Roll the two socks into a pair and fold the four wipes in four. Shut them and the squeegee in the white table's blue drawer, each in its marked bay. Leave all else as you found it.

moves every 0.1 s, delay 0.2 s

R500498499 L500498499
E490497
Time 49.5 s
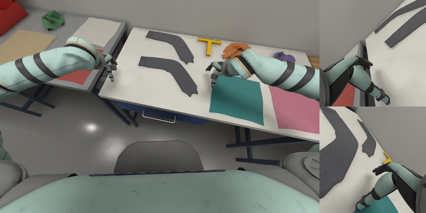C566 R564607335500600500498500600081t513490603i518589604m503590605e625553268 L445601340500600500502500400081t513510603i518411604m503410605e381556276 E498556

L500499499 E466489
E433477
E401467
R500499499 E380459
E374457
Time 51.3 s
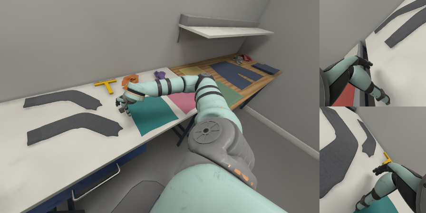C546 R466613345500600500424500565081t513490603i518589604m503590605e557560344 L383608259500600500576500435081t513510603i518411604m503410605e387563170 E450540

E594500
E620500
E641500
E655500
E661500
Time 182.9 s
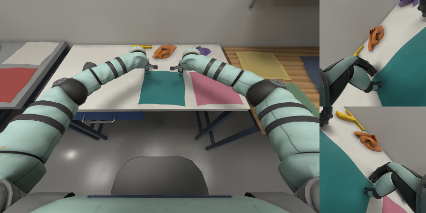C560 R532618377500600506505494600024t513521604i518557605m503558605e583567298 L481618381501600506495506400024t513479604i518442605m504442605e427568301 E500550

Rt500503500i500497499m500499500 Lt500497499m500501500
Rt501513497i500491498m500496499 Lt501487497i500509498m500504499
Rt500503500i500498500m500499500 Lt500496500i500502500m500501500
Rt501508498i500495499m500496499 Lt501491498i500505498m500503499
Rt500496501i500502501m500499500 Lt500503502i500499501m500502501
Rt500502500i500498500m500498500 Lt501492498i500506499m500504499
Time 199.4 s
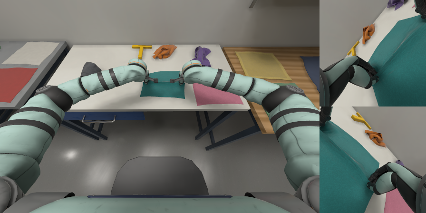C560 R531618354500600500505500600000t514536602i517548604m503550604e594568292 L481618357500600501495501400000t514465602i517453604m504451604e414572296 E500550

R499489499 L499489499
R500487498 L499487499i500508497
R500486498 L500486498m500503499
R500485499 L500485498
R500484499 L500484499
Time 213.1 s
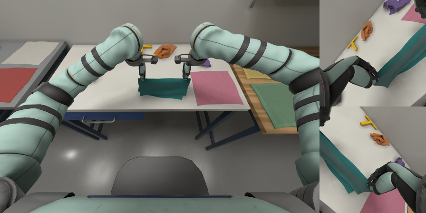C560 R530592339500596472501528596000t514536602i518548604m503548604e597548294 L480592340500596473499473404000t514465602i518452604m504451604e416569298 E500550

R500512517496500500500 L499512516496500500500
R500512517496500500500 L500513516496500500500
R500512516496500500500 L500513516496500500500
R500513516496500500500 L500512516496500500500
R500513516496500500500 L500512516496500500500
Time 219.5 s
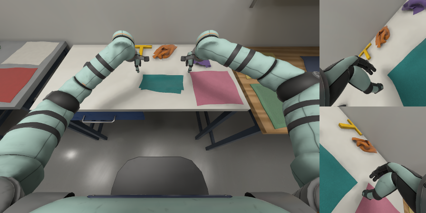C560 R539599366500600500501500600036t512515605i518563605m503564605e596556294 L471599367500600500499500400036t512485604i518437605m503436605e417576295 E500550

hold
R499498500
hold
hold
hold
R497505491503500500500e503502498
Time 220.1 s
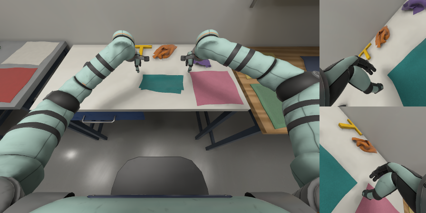C560 R539599366500600500501500600036t512515605i518563605m503564605e596556294 L471599367500600500499500400036t512485604i518437605m503436605e418576295 E500550

R493511481507500500500
R490515474509500500500
R489519471511500500500
R491519475512500500500
R493517481511500500500
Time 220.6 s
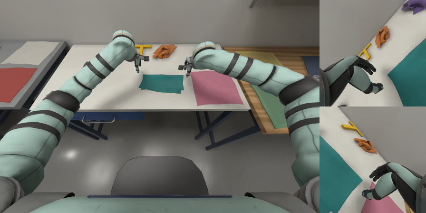C560 R536603360500600509501491600036t512515605i518563605m503564605e599559291 L472599367500600500499500400036t512485604i518437605m503436605e418576295 E500550

R496514489508500500500
R498512495504500500500
R500511498502500500500
R500509499
R500506499
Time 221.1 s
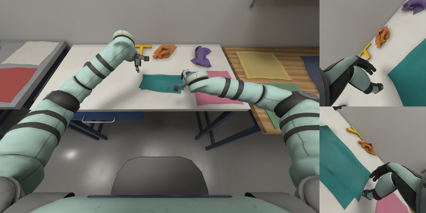C560 R533613352500597525501475597036t512515605i518563605m503564605e601569287 L471599367500600500499500400036t512485604i518437605m503436605e418576295 E500550

R500503500
hold
hold
hold
R499499498
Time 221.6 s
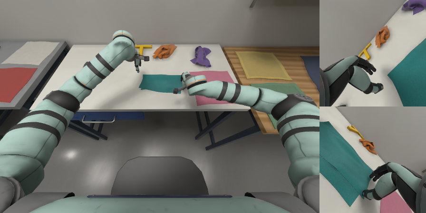C560 R533616352500596526501474596036t512515605i518563605m503564605e601571286 L472599367500600500499500400036t512485604i518437605m503436605e418576295 E500550

R499499496
R499499495t501499500
R498499494
R498499493
R499499493
R499499494t500498500
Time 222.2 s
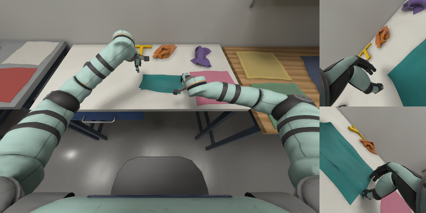C560 R533616351500597526501474597035t513516604i518563605m503564605e601572286 L472599367500600500499500400036t512485604i518437605m503436605e418576295 E500550

R498499494
R498499494t500497500e499498501
R498499494
R499499495
R499499496
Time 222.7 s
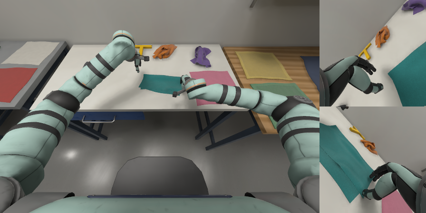C560 R532616348500597526501474597035t513516604i518563605m503564605e601572285 L471599367500600500499500400036t512485604i518437605m503436605e418576295 E500550

R500499497
hold
Rt500498501
hold
L500498499500501500500
R500495499499500500500 L501498499500504500500
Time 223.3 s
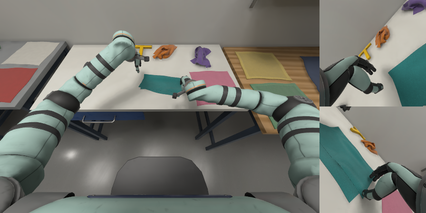C560 R532616346500597526501474597036t513515604i518563605m503564605e601572285 L472599367500600500499500400036t512485604i518437605m503436605e418576295 E500550

R500490499498500500500 L502498499500508500500
R500484500498500500500t500499500 L504498499500512500500
R500482500498500500500t500501500 L506498499501515500500i500499500
R501483499497500500500 L507498499501516500500
R502485499497500500500 L508499498500516500500t500501500i500498500m500499500
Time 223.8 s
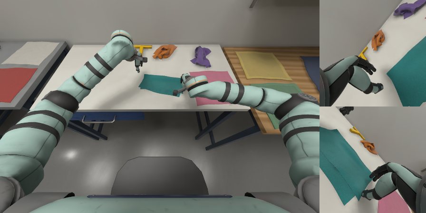C560 R532612346500597523501477597038t513514605i518563605m503564605e602570286 L473599367500600500485500401036t512485604i518437605m503436605e417576295 E500550

R504488500497500500500t500501499 L509499498500516500500
R506490501497500500500 L509499497500516500500t500502500m500498500
R508491502497500500500 L510500496500516499500m500499500
R510491502497500500500 L511500495500516499500t501502500i500499500m500499500
R512491502497500500500 L511501495500516500500m500499500
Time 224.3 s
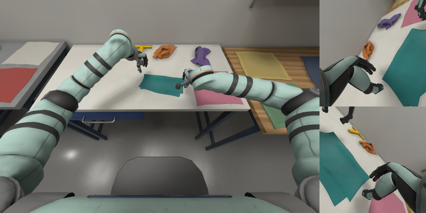C560 R534606347500598517501483598036t513515604i518563605m503564605e603565287 L478599366499600501455500411039t512486604i518435605m503435605e417576295 E500550

R513492503498500500500 L511501495500516500500t500502500i500498500
R513493503498500500500 L511501494500516500500t500501500m500499500
R513493503497500500500 L511502494500516500500t500502500i500498500m500498500
R513493503497500500500 L511503494500516500500
R513494502497500500500 L510502494500516500500i500498500m500498500
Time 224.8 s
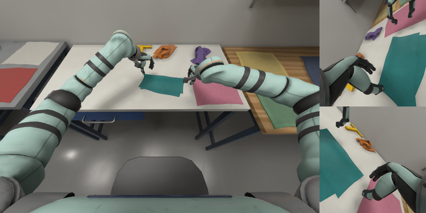C560 R541602348500599512501488599036t513515604i518563605m503564605e607561285 L484601364500600501430500429042t513488604i518433605m503433605e419576296 E500550

R511494502497500500500 L510502495500516500500t500501500
R510493502498500500500 L510502495500516500500
R509493502498500500500 L510503495500516500500
R509494501 L510503495500516500500
R508494501498500499500 L509503496500516500500
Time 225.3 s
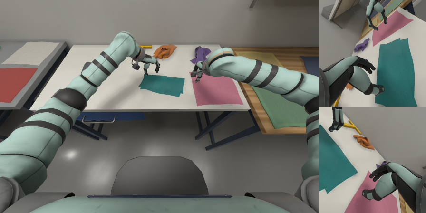C560 R548600350500600507501493600036t513515604i518563605m503564605e610557283 L490603361500600501411500454046t513490604i518431605m503431605e423576297 E500550

R508494501 L509504496500516500500
R508494502499501500500 L508505496500516500500
R508494501498500500500 L509505495500516500500
R507494501 L508505495500516500500
R507494501499500500500 L508506496500516500500
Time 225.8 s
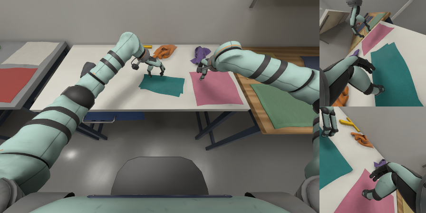C560 R552597351500600504501496600036t513515604i518563605m503564605e612554281 L495606360500600501401500483046t513490604i518431605m503431605e430575299 E500550

R507494501499501500500 L508506496500516500500
R506495501498500500500 L508506496500515500500
R504496500 L506505496500512500500
R503497500 L503503497500508500500
L501500497500504500500
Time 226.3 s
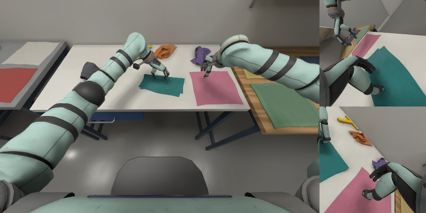C560 R556595352500600501501499600036t513515604i518563605m503564605e614552280 L500611358500600500401500513046t513490604i518431605m503431605e440572301 E500550

hold
hold
L499498499
hold
hold
hold
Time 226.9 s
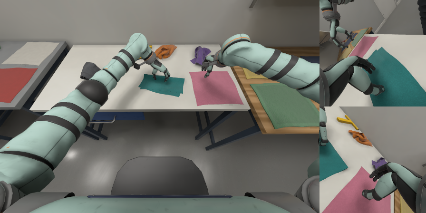C560 R557595352500600500501500600036t513515604i518563605m503564605e614552280 L501611358500600500402500518046t513490604i518431605m503431605e444571301 E500550

hold
L498498498
L498498499
hold
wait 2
L499501497
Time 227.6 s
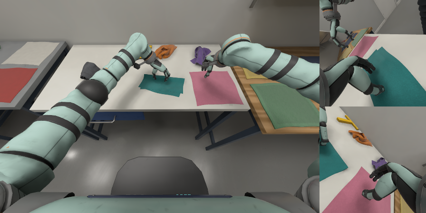C560 R557595352500600500501500600036t513515604i518563605m503564605e614552280 L501611358500600500402500518046t513490604i518431605m503431605e444570301 E500550

L500504497
L501507497500501500500
L502509496500502500500
L502509495
L502508495500501500500
L501506496
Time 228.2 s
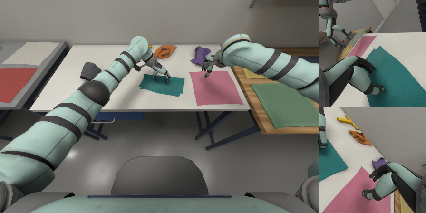C560 R557595352500600500501500600036t513515604i518563605m503564605e614552280 L502615357500600500402500520046t513490604i518431605m503431605e445572301 E500550

L500504497501501500500
hold
hold
hold
Lt501496500i500502500m500501500
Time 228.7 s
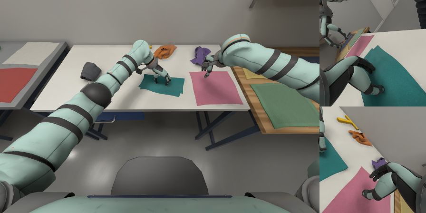C560 R557595353500600501501499600036t513515604i518563605m503564605e614552280 L503618357500600501402500521046t512490604i518432605m503432605e446573300 E500550

L499502498t501488499i500507500m500503500
Lt501481497i499512498m500506499
Lt501480496i499513498m500507499
Lt501485497i500512498m500507499
Lt500495499i500506500m500505500
Lt500500501m500504500
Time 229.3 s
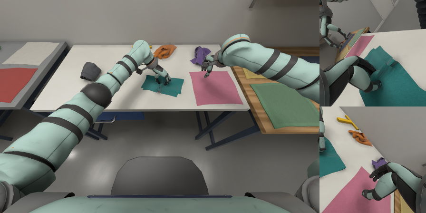C560 R557595353500600500501500600036t513515604i518563605m503564605e614552280 L503618357500600501402500521023t513474602i517441604m503437604e446573300 E500550

Lt500503502i500500501m500502501
Lm500502501
Lt500503501
Lt500497500i500503500m500503500
Lt500495499i500504500m500503500
Lt501490497i500507498m500505499
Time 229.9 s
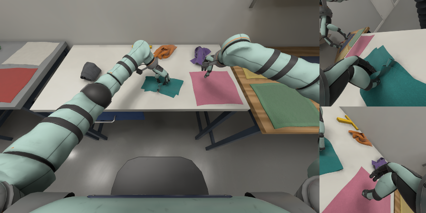C560 R557595353500600501501499600036t513515604i518563605m503564605e614552280 L503618357500600501402500521013t514471603i517447604m503444604e446573300 E500550

Lt501488496i500508498m500505499
Li500508498m500505499
Lt500492497
Lt500491497i500507498m500504500
hold
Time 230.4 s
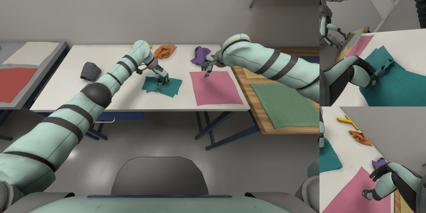C560 R557595353500600500501500600036t513515604i518563605m503564605e614552280 L503618357500600501402500521001t514465602i517452603m503450603e446573300 E500550

Lt501490496i500507497m500504499
Lt500489496i499508498
hold
Li499508497m501504499
Lt501488495i500509497m501505499
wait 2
Lt500487495i499509496m500505498
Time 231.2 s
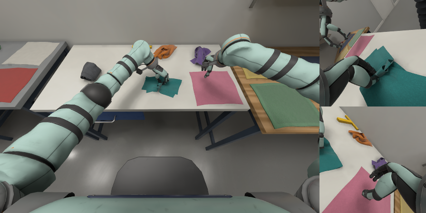C560 R557595353500600501501499600036t513515604i518563605m503564605e614552280 L503618357500600501402500521000t514465602i517453604m504452604e446573300 E500550

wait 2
Li500510496
hold
L498500499
L498497499
L499493498
L499489498
L499487498
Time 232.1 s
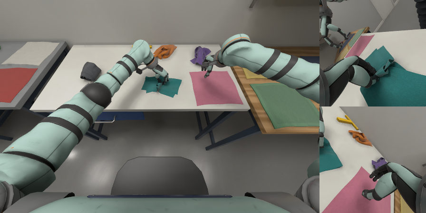C560 R557595353500600500501500600036t513515604i518563605m503564605e614552280 L503618357500600501402500521000t514465603i518453604m504452604e446573300 E500550

L499486498m500505498
L499485498
L498484498500499500500
L498483497499498500500
L498482496499497500500t500486494
